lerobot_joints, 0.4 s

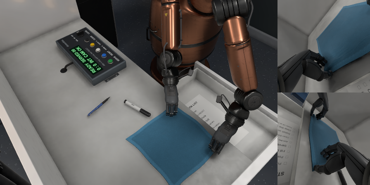R joints -52 99 -13 57 -49 2 53, 424 346 754, 1 3 -100, 66 75 3, 36, tips 13 14 105, 18 62 106, 3 63 105, -10 63 102. L joints 34 66 -40 81 112 43 -132, 415 565 754, 3 0 -100, -99 -16 -3, 26, tips 13 -19 104, 17 -59 105, 3 -58 105, -10 -58 102. Torso joints 156. Camera 852 714 1542, -37 -52 -77, -78 62 -5
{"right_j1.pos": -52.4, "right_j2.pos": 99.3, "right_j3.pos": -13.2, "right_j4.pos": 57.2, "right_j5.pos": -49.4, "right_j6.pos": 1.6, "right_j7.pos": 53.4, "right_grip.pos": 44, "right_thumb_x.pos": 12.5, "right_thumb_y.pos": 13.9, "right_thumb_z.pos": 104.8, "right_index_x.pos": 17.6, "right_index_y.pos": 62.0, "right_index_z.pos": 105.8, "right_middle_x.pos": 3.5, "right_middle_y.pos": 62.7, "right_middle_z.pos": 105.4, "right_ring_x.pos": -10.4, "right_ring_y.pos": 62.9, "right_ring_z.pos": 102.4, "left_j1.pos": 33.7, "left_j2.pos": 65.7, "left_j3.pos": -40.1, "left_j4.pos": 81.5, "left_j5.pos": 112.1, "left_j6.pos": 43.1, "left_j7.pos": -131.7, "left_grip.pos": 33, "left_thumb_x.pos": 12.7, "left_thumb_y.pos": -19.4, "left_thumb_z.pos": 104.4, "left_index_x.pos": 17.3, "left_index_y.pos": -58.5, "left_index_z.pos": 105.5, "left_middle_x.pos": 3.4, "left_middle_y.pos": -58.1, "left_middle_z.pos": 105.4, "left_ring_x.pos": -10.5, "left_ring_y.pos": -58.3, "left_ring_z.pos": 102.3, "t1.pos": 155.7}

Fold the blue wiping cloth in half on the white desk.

{"right_j1.pos": -50.2, "right_j2.pos": 100.7, "right_j3.pos": -9.9, "right_j4.pos": 53.7, "right_j5.pos": -50.7, "right_j6.pos": 4.4, "right_j7.pos": 51.1, "right_grip.pos": 26, "right_thumb_x.pos": 12.4, "right_thumb_y.pos": 21.3, "right_thumb_z.pos": 104.9, "right_index_x.pos": 17.7, "right_index_y.pos": 51.6, "right_index_z.pos": 106.0, "right_middle_x.pos": 3.5, "right_middle_y.pos": 55.1, "right_middle_z.pos": 105.4, "right_ring_x.pos": -10.4, "right_ring_y.pos": 53.6, "right_ring_z.pos": 102.4, "left_j1.pos": 33.9, "left_j2.pos": 66.6, "left_j3.pos": -39.9, "left_j4.pos": 79.7, "left_j5.pos": 111.4, "left_j6.pos": 42.5, "left_j7.pos": -130.3, "left_grip.pos": 16, "left_thumb_x.pos": 12.7, "left_thumb_y.pos": -25.4, "left_thumb_z.pos": 104.5, "left_index_x.pos": 17.3, "left_index_y.pos": -49.4, "left_index_z.pos": 105.6, "left_middle_x.pos": 3.3, "left_middle_y.pos": -50.4, "left_middle_z.pos": 105.4, "left_ring_x.pos": -10.5, "left_ring_y.pos": -49.6, "left_ring_z.pos": 102.4, "t1.pos": 155.4}
